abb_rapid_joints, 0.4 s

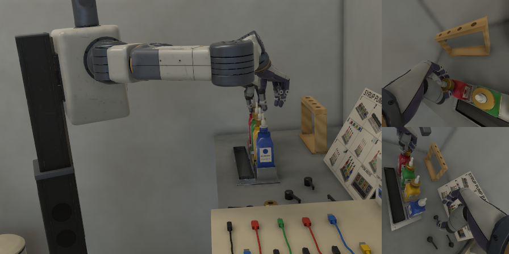R joints 88 55 -88 113 64 -63 45, 560 -180 273, 0 0 -100, 94 33 0, 49, tips 15 15 124, 24 79 125, 6 79 125, -10 40 66, -21 39 59. L joints 80 27 -90 84 44 -80 84, 669 136 188, 0 1 -100, -93 -37 0, 30, tips 17 -25 124, 24 -69 125, 7 -70 124, -10 -40 61, -21 -40 56. Torso joints 729. Base. Camera -142 -1372 587, 32 91 -26, 93 -36 -9
T_ROB_R: MoveAbsJ [88.2,54.8,-88.1,113.3,63.8,-62.8,45.2], vmax, fine, tool0;
T_ROB_R: g_MoveTo 49.3;
T_ROB_R: Set_thumb [14.9,14.7,124.4];
T_ROB_R: Set_index [23.6,78.7,125.4];
T_ROB_R: Set_middle [6.1,79.2,125.5];
T_ROB_R: Set_ring [-9.6,40.1,66.0];
T_ROB_R: Set_little [-21.3,39.4,59.3];
T_ROB_L: MoveAbsJ [79.9,27.4,-89.6,83.8,44.4,-79.7,83.5], vmax, fine, tool0;
T_ROB_L: g_MoveTo 30.2;
T_ROB_L: Set_thumb [17.0,-24.6,124.0];
T_ROB_L: Set_index [23.9,-69.2,124.6];
T_ROB_L: Set_middle [6.6,-70.4,124.4];
T_ROB_L: Set_ring [-9.7,-40.3,61.0];
T_ROB_L: Set_little [-21.2,-39.7,55.6];
Set_torso [729.1];
Set_base [0.0,0.0,0.0];

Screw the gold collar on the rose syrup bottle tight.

T_ROB_R: MoveAbsJ [88.1,54.8,-88.1,113.3,63.7,-62.8,45.2], vmax, fine, tool0;
T_ROB_R: g_MoveTo 49.1;
T_ROB_R: Set_thumb [14.9,14.8,124.4];
T_ROB_R: Set_index [23.6,78.6,125.4];
T_ROB_R: Set_middle [6.0,80.0,125.4];
T_ROB_R: Set_ring [-9.7,40.2,65.9];
T_ROB_R: Set_little [-20.9,39.4,58.6];
T_ROB_L: MoveAbsJ [80.9,36.7,-91.0,84.4,63.3,-50.4,33.9], vmax, fine, tool0;
T_ROB_L: g_MoveTo 15.2;
T_ROB_L: Set_thumb [16.7,-50.5,115.9];
T_ROB_L: Set_index [22.3,-56.3,121.0];
T_ROB_L: Set_middle [6.2,-56.1,119.7];
T_ROB_L: Set_ring [-9.7,-40.7,57.4];
T_ROB_L: Set_little [-21.1,-40.8,52.5];
Set_base [0.0,0.1,0.0];
